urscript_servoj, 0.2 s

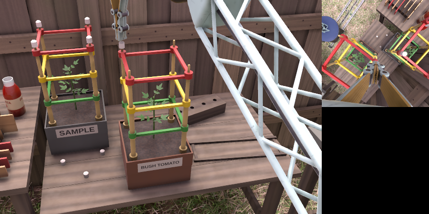R joints 46 58 35 0 87 -108, 759 -750 550, 0 0 -100, 88 -47 0, 0. Torso joints 166. Base. Camera 289 210 1000, 26 -77 -58, -95 -33 1
servoj([0.8006, 1.0057, 0.6113, 0.0015, 1.5206, -1.8794])
rq_move(255)
set_torso([0.166])
set_base([0.000, 0.000, 0.0000])

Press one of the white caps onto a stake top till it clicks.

servoj([0.8006, 1.0052, 0.6210, 0.0015, 1.5114, -1.8795])
set_base([0.000, 0.000, -0.0001])
